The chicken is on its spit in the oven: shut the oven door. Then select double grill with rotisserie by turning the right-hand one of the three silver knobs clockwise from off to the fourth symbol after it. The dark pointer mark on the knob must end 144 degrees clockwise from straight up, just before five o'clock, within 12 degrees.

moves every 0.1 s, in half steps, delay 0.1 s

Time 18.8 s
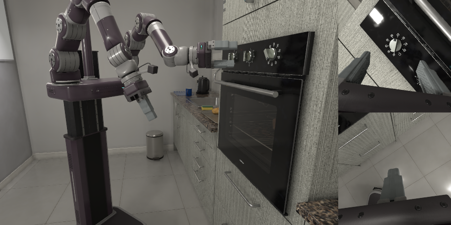C513 R488548418545588488474500403000e427443451 L559497441598500479517558579093e474459504

R497498503500500500540
R497498503500500500540
R499498503500500500540
R499500503500500500524
hold
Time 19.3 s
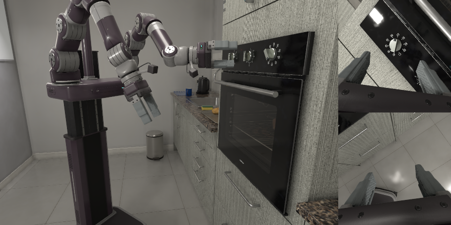C513 R488548418545588488474500403094e427443451 L559497441598500479517558579093e474459504

hold
hold
hold
hold
hold
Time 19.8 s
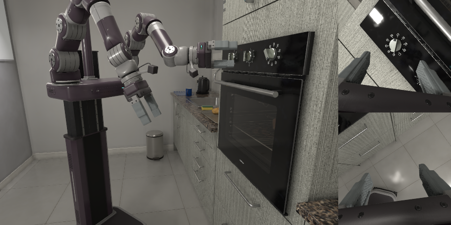C513 R488548418545588488474500403094e427443451 L559497441598500479517558579093e474459504

hold
hold
hold
hold
hold
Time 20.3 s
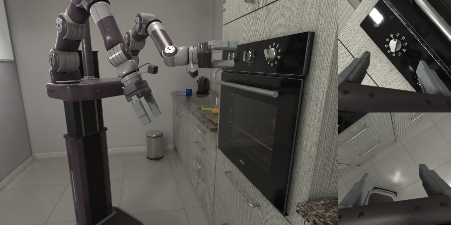C513 R488548418545588488474500403094e428443451 L559497441598500479517558579093e474459504

done
